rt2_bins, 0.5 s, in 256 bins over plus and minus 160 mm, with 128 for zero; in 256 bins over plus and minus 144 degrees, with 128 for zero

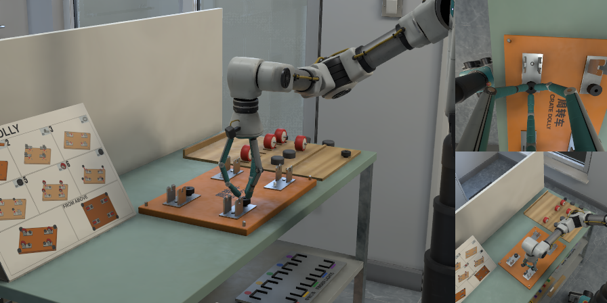R 506 29 58, 0 -1 -100, 74 -67 1, 16, tips 0 -14 200, 12 8 199, -13 7 199. Base. Camera 143 1662 636, 23 -93 -27, -97 -24 0

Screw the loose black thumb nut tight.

0 128 128 128 128 128 182 233 128 128 128 128 128 128 129 128 128 128 128 128
